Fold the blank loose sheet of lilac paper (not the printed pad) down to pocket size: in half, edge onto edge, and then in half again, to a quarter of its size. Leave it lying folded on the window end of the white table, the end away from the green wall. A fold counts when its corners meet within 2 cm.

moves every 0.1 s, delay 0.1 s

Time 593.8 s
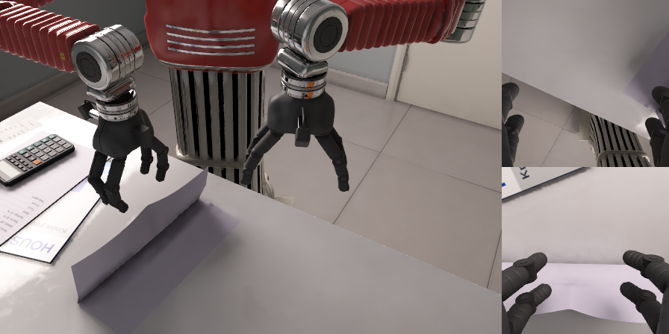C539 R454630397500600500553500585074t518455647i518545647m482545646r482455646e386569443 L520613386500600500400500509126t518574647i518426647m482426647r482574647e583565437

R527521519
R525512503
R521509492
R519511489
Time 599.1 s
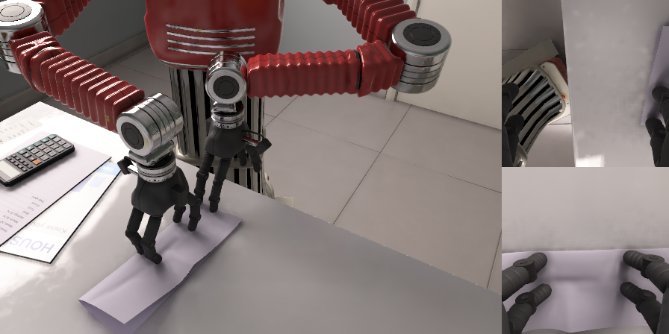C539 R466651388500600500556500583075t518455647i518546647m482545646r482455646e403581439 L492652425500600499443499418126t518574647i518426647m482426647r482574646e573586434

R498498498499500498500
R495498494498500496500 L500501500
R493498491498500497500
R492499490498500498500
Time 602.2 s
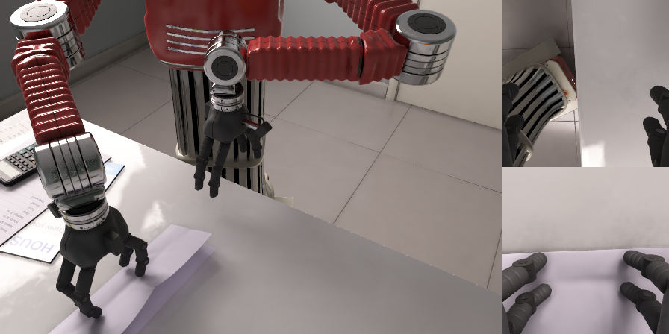C539 R448648361503600498555500583075t518454647i518546647m482545646r482455646e415580437 L492642428500600499443500418126t518573647i518426647m482426647r482572648e574580433

R493476519 L530458508
R500478528 L535461504
R513482537 L529471502
R524483542 L520480501
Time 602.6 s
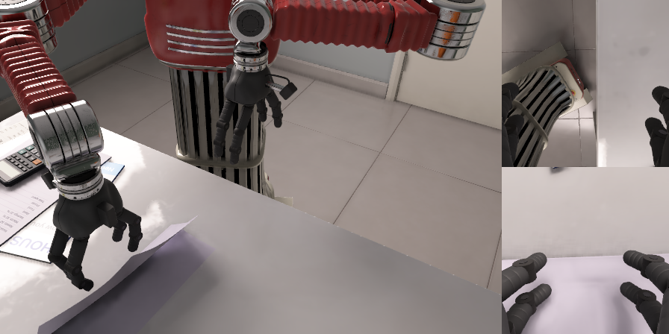C539 R445640368500600500556500583075t518454647i518546647m482545646r482455646e403574438 L504625431500600499443499418126t518574646i518426647m482426647r482574647e586571438

R527487539 L508490501
R523489533e492494502
R514493520
R506496508
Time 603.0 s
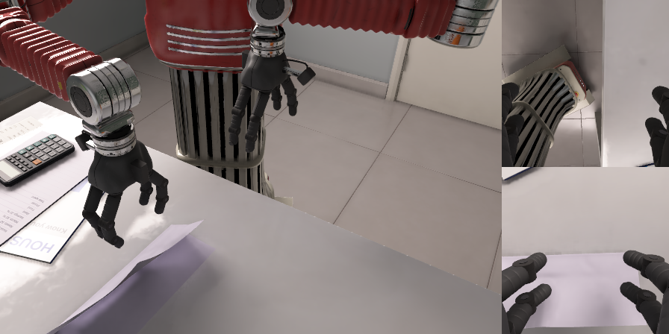C539 R455634384500600499556501583075t518454647i518546647m482545646r482455646e395572440 L509620431500600500443500418126t518574646i518426647m482426647r482574647e590569441

hold
hold
L501499501
hold
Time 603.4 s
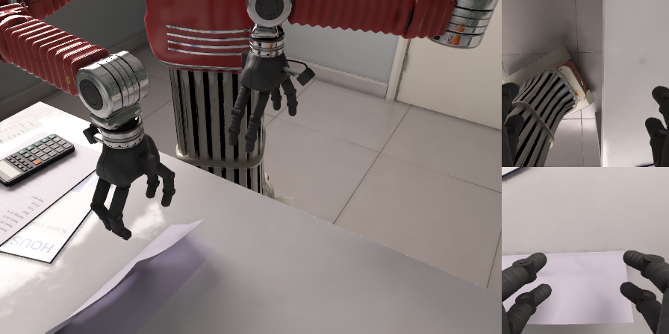C539 R456634385500600500556500583075t518454647i518546647m482545646r482455646e395571440 L509620431500600500443500418126t518574646i518426647m482426647r482574647e590569441

hold
R496511491500499500500
R493524481500498500500
R500528479
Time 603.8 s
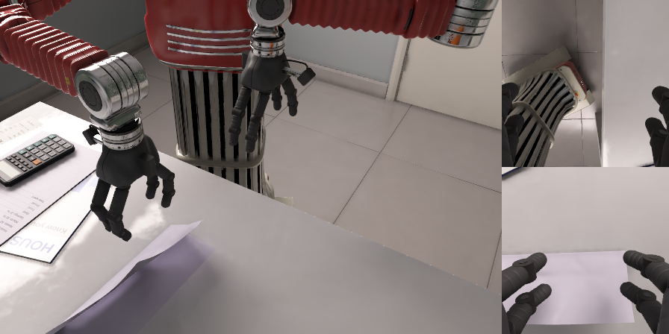C539 R456635384500600500556500583075t518454647i518546647m482545646r482455646e396572440 L509620431500600500443500418126t518574646i518426647m482426647r482574647e590569441

R509525484
R512523491 L500498501
R509523494
R505515497
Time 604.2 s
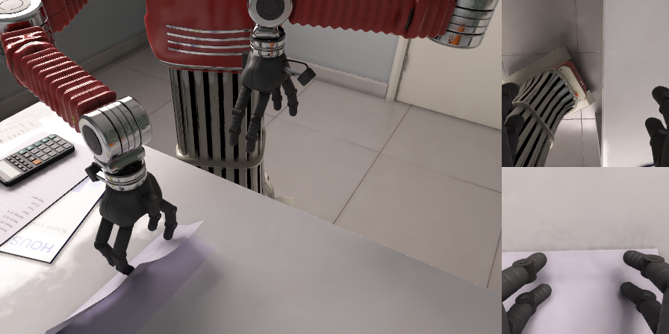C539 R458647377500600501554499584075t518454647i518546647m482545646r482455646e405579438 L509620431500600500443500418126t518574646i518426647m482426647r482574647e590569441

R504507502
R507500512
R510499522e489498502
R513499528e488498502
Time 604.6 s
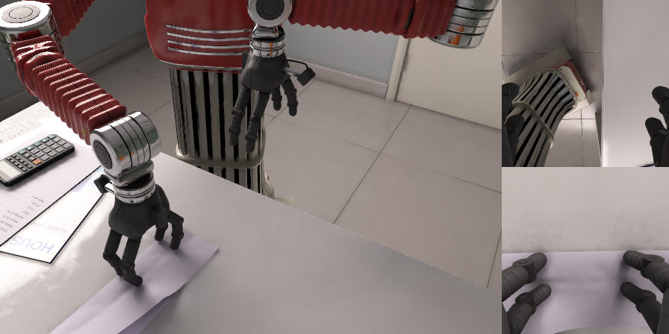C539 R460651378500600500555500584075t518454647i518546647m482545646r482455646e406581438 L509620431500600500443500418126t518574646i518426647m482426647r482574647e590569441

R514499530e489499502
R514499532m500501500
R514499531
R513499530
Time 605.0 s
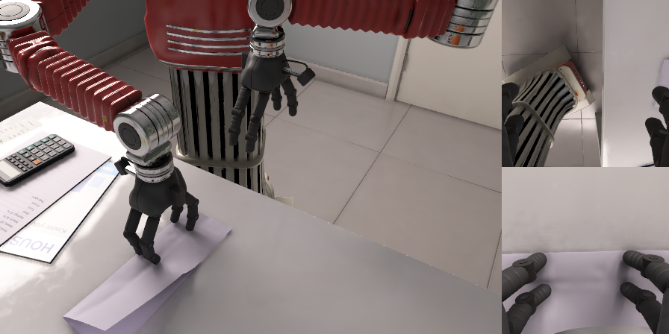C539 R466651390500600500554500584075t518454647i518545646m482545646r482455646e401581439 L509620431500600500443500418126t518574646i518426647m482426647r482574647e590569441

R513497529
R506489521500499500500
R499480514
R489474511
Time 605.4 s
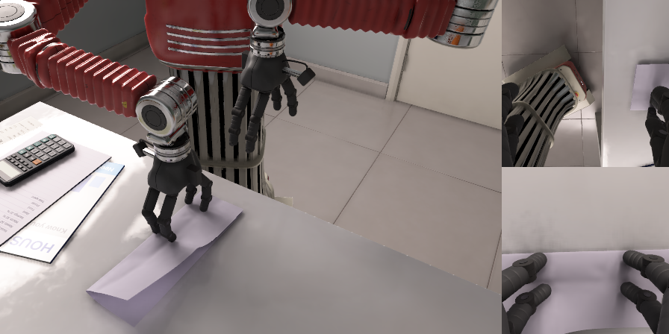C539 R471650401500600500554500584075t518454647i518545646m482545646r482455646e399581440 L509620431500600500443500418126t518574646i518426647m482426647r482574647e590569441

R484475512e480485504
R487483509
R493491504
hold
